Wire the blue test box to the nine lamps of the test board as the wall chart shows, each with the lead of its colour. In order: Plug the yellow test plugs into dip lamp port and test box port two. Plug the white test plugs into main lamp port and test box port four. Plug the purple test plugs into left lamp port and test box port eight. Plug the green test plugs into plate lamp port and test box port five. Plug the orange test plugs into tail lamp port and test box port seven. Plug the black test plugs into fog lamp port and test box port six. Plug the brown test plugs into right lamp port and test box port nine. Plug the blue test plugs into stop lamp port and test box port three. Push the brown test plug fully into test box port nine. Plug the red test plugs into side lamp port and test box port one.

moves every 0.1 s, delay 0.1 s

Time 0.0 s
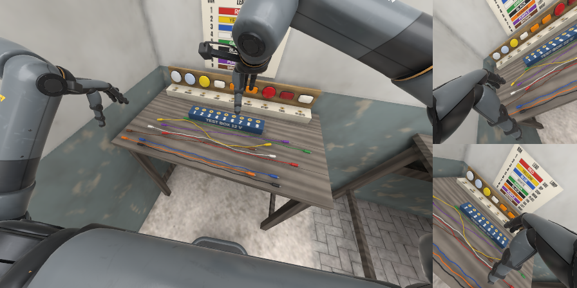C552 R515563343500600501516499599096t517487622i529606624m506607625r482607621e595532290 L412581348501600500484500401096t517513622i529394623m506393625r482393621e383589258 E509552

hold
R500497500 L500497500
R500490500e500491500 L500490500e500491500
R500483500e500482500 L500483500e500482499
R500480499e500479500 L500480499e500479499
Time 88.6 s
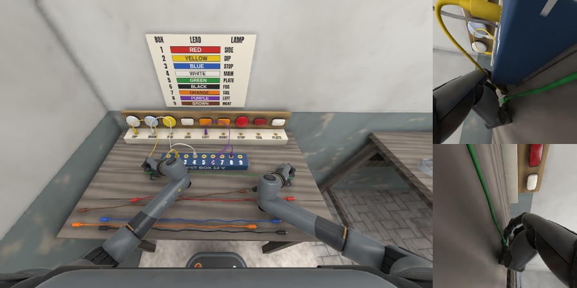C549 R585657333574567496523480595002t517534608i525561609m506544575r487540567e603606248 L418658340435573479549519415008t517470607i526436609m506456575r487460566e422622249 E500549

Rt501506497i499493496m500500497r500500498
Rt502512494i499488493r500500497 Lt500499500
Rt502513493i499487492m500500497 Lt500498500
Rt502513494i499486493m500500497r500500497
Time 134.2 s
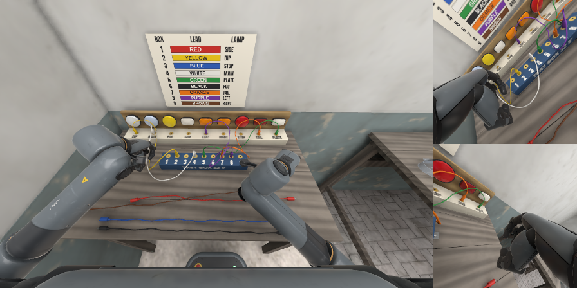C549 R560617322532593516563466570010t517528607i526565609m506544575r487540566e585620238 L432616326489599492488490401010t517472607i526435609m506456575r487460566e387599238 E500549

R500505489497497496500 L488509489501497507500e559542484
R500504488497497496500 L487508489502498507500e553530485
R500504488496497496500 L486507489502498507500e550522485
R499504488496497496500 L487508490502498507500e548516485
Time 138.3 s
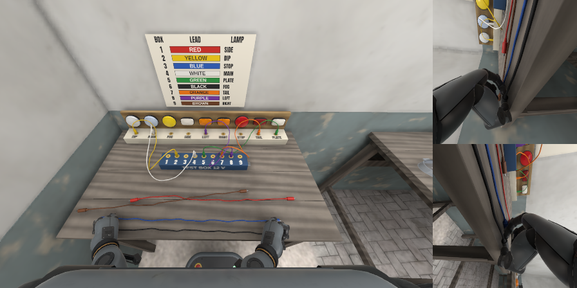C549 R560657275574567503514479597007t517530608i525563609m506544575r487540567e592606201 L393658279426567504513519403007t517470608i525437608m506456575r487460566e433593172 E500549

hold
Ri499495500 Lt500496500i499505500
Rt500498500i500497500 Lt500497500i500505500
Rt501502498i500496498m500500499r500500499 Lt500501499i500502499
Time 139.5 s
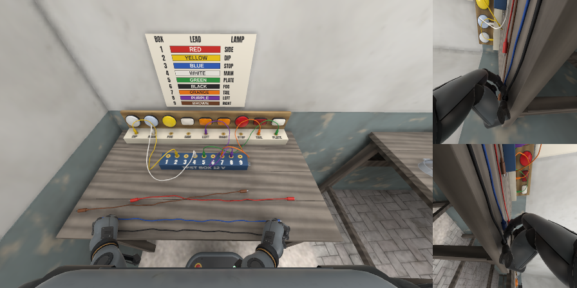C549 R560655275574567503514480597000t516535607i525559609m506544569r487540561e592606200 L393657278426568503513518403000t516465607i525441609m506456569r487460561e434592172 E500549

R497485500m500500497r500501497e491498487 L503484500t503496498i500506496m500500497r500499497
R498487500m500500497e492498490 L502487500m500500497
R499490500m500501498 L501491500m500500497r500499498
R499495500m500501498r500501499 L501495500m500499498r500499499
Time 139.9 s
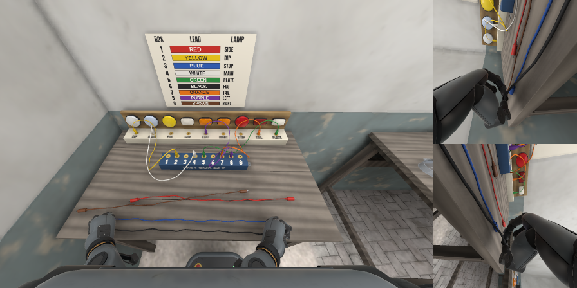C549 R558648275574567503514480597000t517534607i525559609m506544565r487541557e589605196 L394650278426567503513518403000t517466607i525441609m506456566r487459558e435590170 E500549

hold
hold
hold
R498494506499499501500t502507497i499493496r500501500 L500495506501499498500t502493498i500507497r500499499
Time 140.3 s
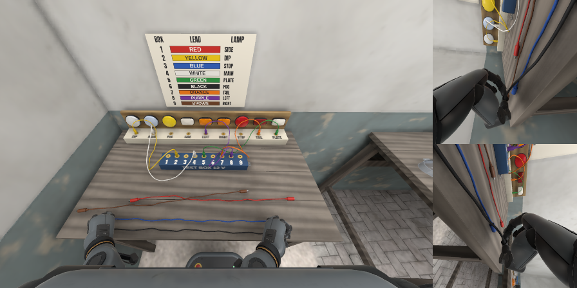C549 R558647275574567503514480597001t517534607i525559609m506545563r487542556e589605196 L394649278426567503513518403001t517466607i525441608m506455564r487458557e435589170 E500549

R496488514498498503500t502508496i499491495 L502488513503498496500t502491497i499508496
R492483523496496506500t502509496 L503481522504496494500i499509495
R489478531495494509500t502510496i499490494 L504475530505495492500t502490496i499510495
R487474541494493511500t503510496 L504470538506494490500
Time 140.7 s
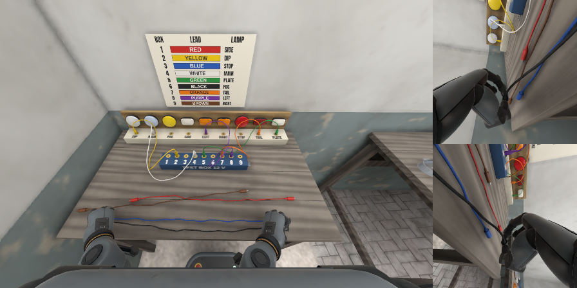C549 R556643281571571503512484598001t516535607i525559609m506545563r486543556e588607199 L395644284430571503517521404001t517465607i525441609m506455564r486457556e435594173 E500549

R485470548492492513500 L504467544507492487500e494542541
R485466550491491515500t503511495i499488493e463531537 L505465547509491485500t502489495i499511493e486543552
R488464551491490516500t503513494i499486492e463529549 L505463548510491484500e482540561
R491464548491490517500t504515492i499485490e468523561 L503463547510490483500t503490496i499511494e489536569
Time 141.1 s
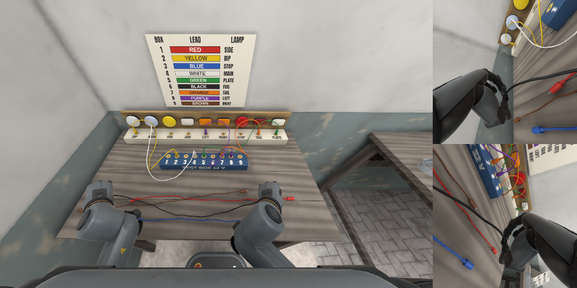C549 R550630300555583501502497600001t517535607i525558609m506545563r486543556e577618211 L397631302444583505532527409001t517465607i525441609m506455564r486457556e432610190 E500549

R494465545490489518500t504517491i499483489 L503465547511489482500t503488495i499512493e490528573
R495469542489488519500t505520489i499481487 L503470546511489482500t503489495i499511493e491519571
R495475538490488518500t505521488i498480485e475499563 L501474543511490483500t504487494i499513492e498512565
R495482530492490515500e492494549 L499482534509492486500t504485492i499515490e497505548
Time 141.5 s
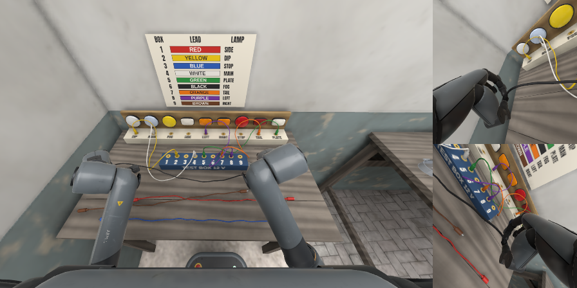C549 R546616320531595494484511598000t516535607i525558609m506545563r486543556e562625240 L400616323467594512554529421000t516465607i525442609m506455564r486457556e427623221 E500549

R497488524494492512500e532487538 L499487524507493489500t504486493e492499532
R499490519495494510500e553481531 L500489519506494491500t503490496i499511494m500500499e496499525
R501491518494495510500e532484526 L500489520507494490500t503489495i499511493e504500527
R500491525492492514500e511486529 L499490528509492486500t503490496i499510494e504498531
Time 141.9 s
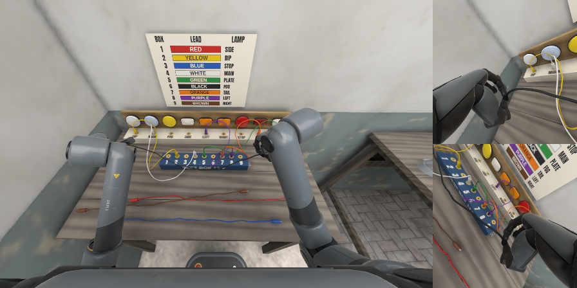C549 R544609332514598486469518593000t514536607i525558609m506545563r486543556e572620259 L400610336484597520567526431000t516465607i525442609m506455563r486457556e426624238 E500549

R498491533490490518500t507518490i498481487e509482533 L497490535511490483500e498495534
R497490536489489519500t507519489i498480485e512478533 L496490538511489482500t503489495i499511493e501493534
R499491536489489519500t508520488e513474532 L497490537511489482500t504487493i499513491m500500501e500492531
R501491535489489519500i499479484e514472531 L498489536512489482500t504485492i499515490e499491528
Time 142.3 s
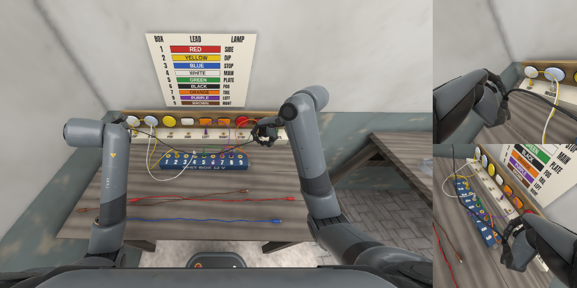C549 R542605344493596472450521584000t514535607i525558609m506545563r486543556e577612273 L400605351503594533582516445000t516465607i525441609m506455563r486457556e427622253 E500549

R500491534489489519500e513469532 L497489536512489482500t505483491i499517488e502491527
R499491536489489519500e509465532 L497490537512489482500t505481489i499519486e499490525
R496494536490491518500e505463532 L499493537511489483500t505479488i498521485e501490523
R486501531492495515500e500470524 L509499532509491486500e504494516
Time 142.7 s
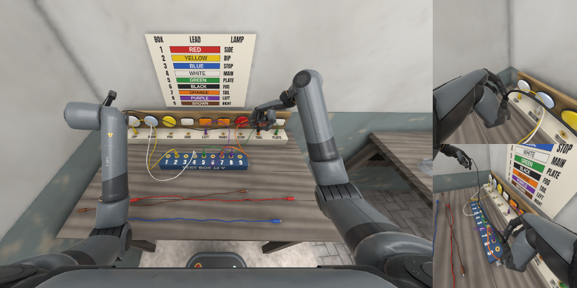C549 R541600359474584453430518569000t515535607i525558609m506545563r486543556e581598288 L400600368522584550592500461000t516465607i525441609m506455564r486457556e426618266 E500549

R475509523494501511500e492484516 L521507525507493490500t506479488e504498506
R462519514497507505500 L534516517504495496500e506502498
R450527508500511501500 L543523511501496499500t507481490i499519486e504504493
R446531505501513499500 L546528509500497500500t506486493i499516489m500500499e505504493
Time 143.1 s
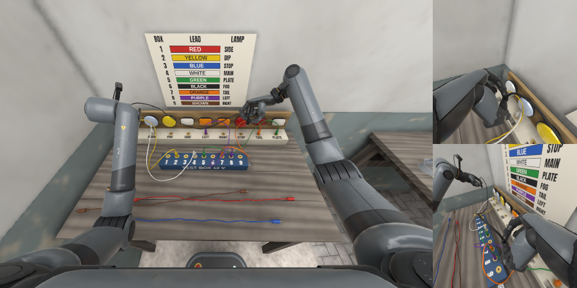C549 R529602369461574445427512567000t515535607i525558609m506545563r486543556e578590296 L409603380528574561595489471000t515465607i525442610m506455564r486457556e428616269 E500549

R446532503501513499500 L545531511500497500500t505490496i499512492m500499498r500499499e503503496
R451535498500513500500 L542534514501495500500t505491496i499511492m500500499e505501500
R459537491500513501500 L535537516501494500500e502499504
R475535483500511501500 L522537516501494499500i499511493r500501501e503498506
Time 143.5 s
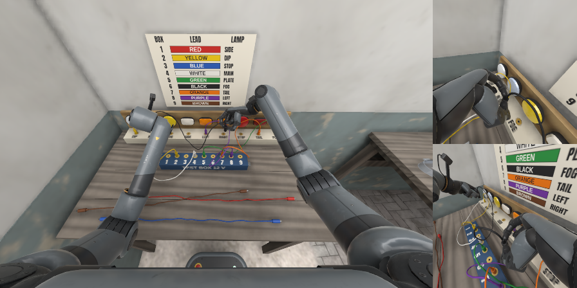C549 R506615371452574453440512579000t515535607i525558609m506545563r486543556e569599292 L428616385523574563597489477001t516465607i525442610m506454562r486456555e431617268 E500549

R489531478499509501500 L509536514502493499500t503489495i499511493m500500501e506498506
R497526481499506501500t508519490i499480486 L503530511502495500500t503487493i499513491e505498505
R500523487500503501500t508515493i499484489m500500499r500500499 L501525507501497500500t504484492i499515489e499498503
R500517493t507510496i499488492 L500518504500498500500t504482491i499517488e497499502
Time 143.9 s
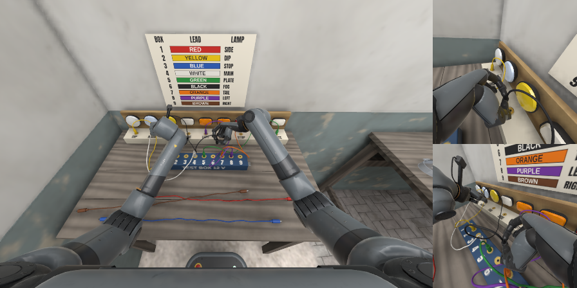C549 R499628364445573459451511586000t515535607i525558609m506545563r486543556e568610280 L434632392518573566598489486001t517466608i525442609m506455563r486457556e432616271 E500549

R499511497500501500500t503511495i499489494 L499511502t504483492i499516489
Lt503488494i499512492m500500499r500499499
R500502500m500500501 L500501499t503490495i499510493
Rt502512494i499488493r500500501
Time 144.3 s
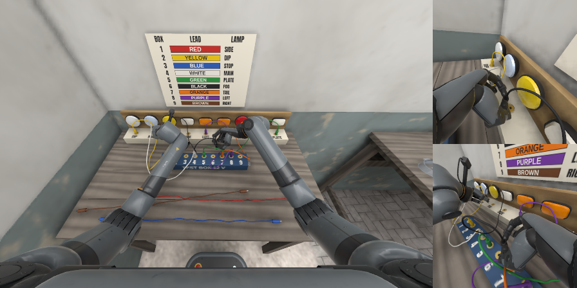C549 R499633362444572460452511587001t517534608i525558609m506545562r486543556e568612277 L434637393516573567599489487001t517465608i525442609m506455563r486457556e432616271 E500549

Rt503515492i499486491
Rt503517491i499484490
Rt504519490i499482488
Rt504521488i498480486
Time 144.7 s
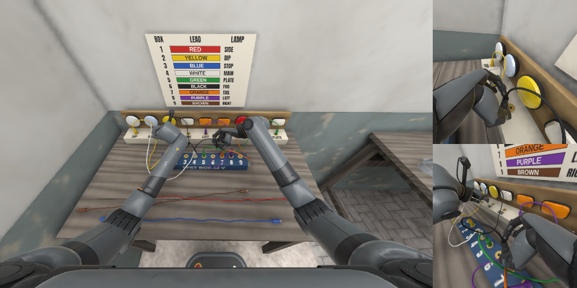C549 R499633362444572460452511587000t516535608i525558609m506545563r486543556e568612277 L434637393517573567599489487001t518466608i525442609m506455562r486456556e431616271 E500549

Rt505523487i498479485
R500501499
R496502496499500502500i498478484
R493504494498499503500 L500500502
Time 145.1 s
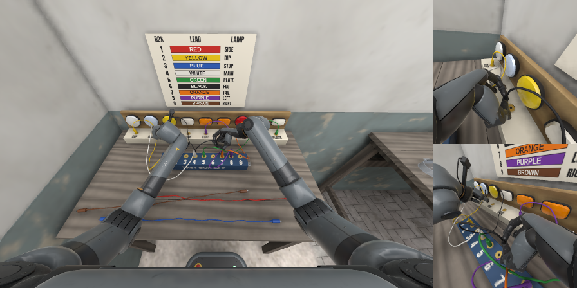C549 R499633362444573460452511587000t514536607i525558610m506545563r486543556e568612277 L434637393517573567599489487001t518466608i525442609m506455562r486456556e431616271 E500549

R491507492498499503500 L501501506501500500500
R491510491498500503500 L502502510502500500500
R493512493498500503500 L503504512503500500500
R496512496 L503506510
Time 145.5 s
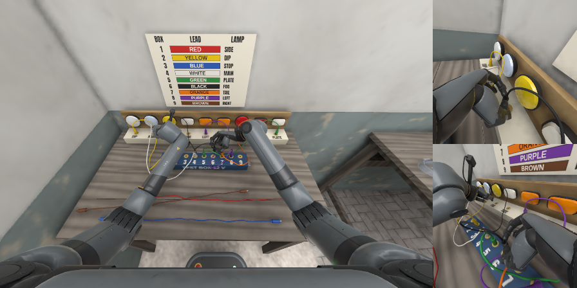C549 R496635359441569457451512586000t514536607i525558610m506545563r486543556e567614275 L435638396517572568599489487001t518466608i525442609m506455562r486456556e432615273 E500549

R498510498t507520489i498479485 L502506507501499500500
R499507499t507521488i498478484 L501505503
R500506500t507522487i498477483 L500505500501500500500
R500506500 L499505500
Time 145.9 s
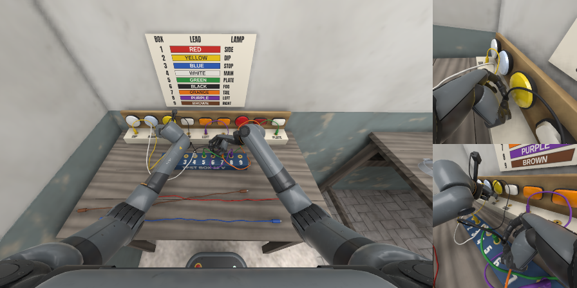C549 R494639358441568457451512586000t514536607i525558611m506545563r486543556e566614274 L436640399516570569599490488001t518466608i525442609m506455562r486456556e433614275 E500549

R500506500 L499505500
R500508500 L500505501
R501509500 L500506501
R501510500 L500506501
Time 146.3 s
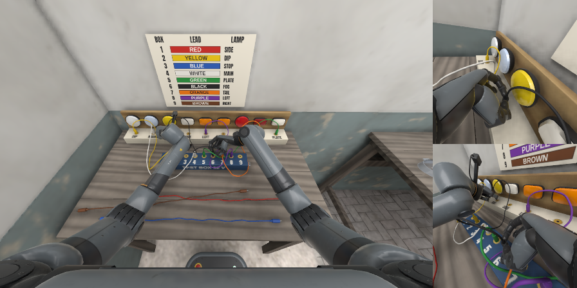C549 R494640358440568457451512586000t514536607i525558611m506545563r486543556e566614275 L436642399516570570599490487001t518466608i525442609m506455562r486456556e433615275 E500549

Lt502489495i499512493m500500501r500501501
Lt503487494i499513492
Lt503484492i499515490
Lt504482491i499517489
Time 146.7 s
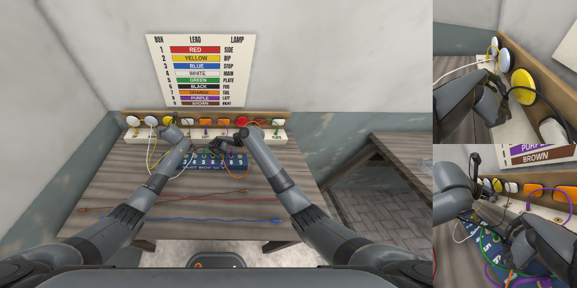C549 R494641358441568457451512586000t514536607i525558611m506545563r486543556e566615275 L436642399516569570599490487001t518466608i525442609m506455563r486457556e433615275 E500549

Lt504480489i499519487
Lt504478488i498520486
L499505501499500500500
L499506502498500500500
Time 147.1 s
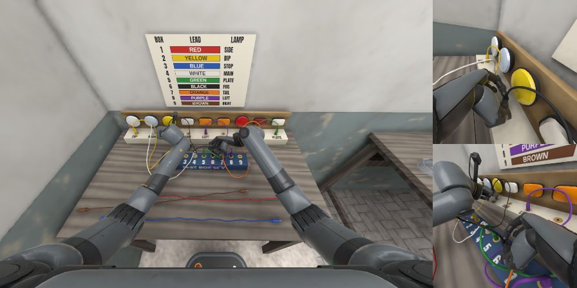C549 R494641358441568457451512586000t514536607i525558611m506545563r486543556e566615275 L436642399516569570599490487001t518465608i525441609m506455563r486457556e433615275 E500549

R500505502499500500500 L499507502497500500500
R500505502497500499500 L499509501497500499500
R501506502496500498500 L499511501
R501507501497500498500 L500513501
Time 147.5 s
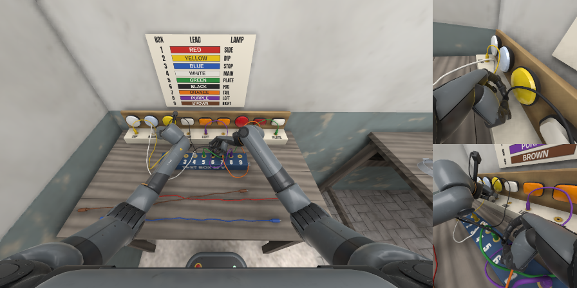C549 R494641358441567455451515586000t514536607i525558611m506545563r486543556e565614275 L436643399517571569599489487001t518465608i525441609m506455563r486457556e434614276 E500549

R501509501 L500515501
R501510502499500500500 L500516501
R501512502 L499516502
R501513502 L497513503
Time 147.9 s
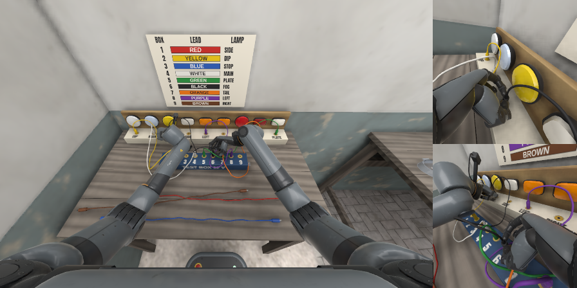C549 R494642359442567454451516586000t514536607i525558611m506545563r486543556e565614277 L436645400517571569599490487001t518465607i525441609m506455563r486457556e434614276 E500549

R501514501 L496511502
L500511501
L503510500
R501510501 L502507501
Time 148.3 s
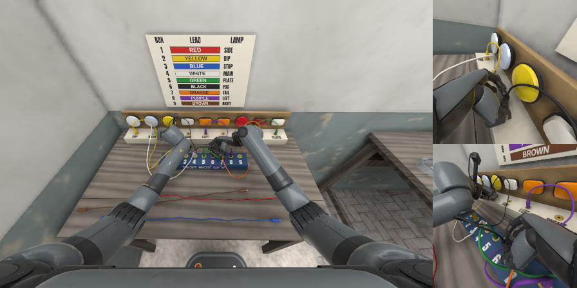C549 R494643359442567454451516586000t514535607i525558611m506545563r486543556e565614277 L436645400517571569599490487001t518465608i525441609m506455563r486457556e434614277 E500549

R502508501 L500504501
hold
L499504502
hold
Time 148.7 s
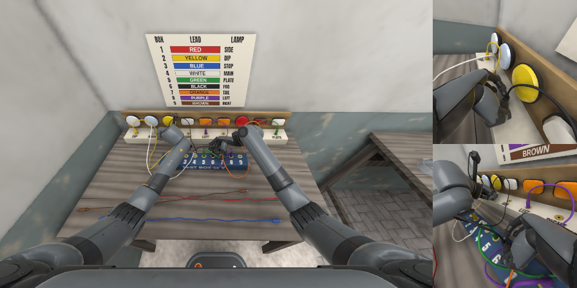C549 R494642358442567454451516586000t514535607i525558611m506545563r486543556e565614276 L436645399517571568599489487001t518465608i525441609m506455563r486457556e434614276 E500549

hold
R501504500
R501501500500500500500
R500498500 L500504501
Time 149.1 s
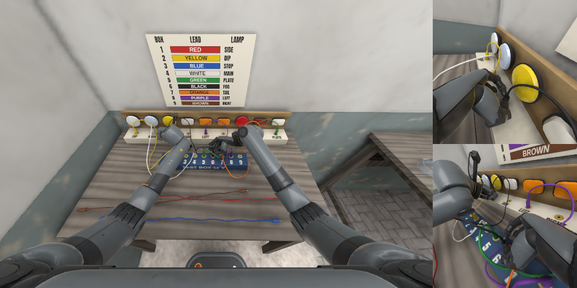C549 R494642358442567454451517586000t514536607i525558611m506545563r486543556e565614276 L436645399517571568599489487001t518465608i525441609m506455563r486457556e434614276 E500549

R500496501
R500495501
R500493502
R500492502t509523486i498477482
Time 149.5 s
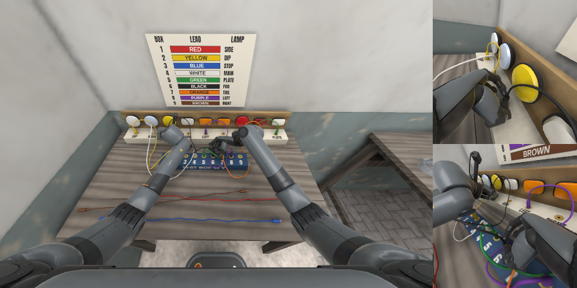C549 R494641357443568454451517586000t512537607i525557611m506545563r486543556e566614275 L436645399517571568599489487001t518465608i525441609m506455563r486457556e434615275 E500549

R501493502
R501498501t509521488i498479483
R500499501t510516492i499483488m500500499r500500499
Rt509511495i499487491
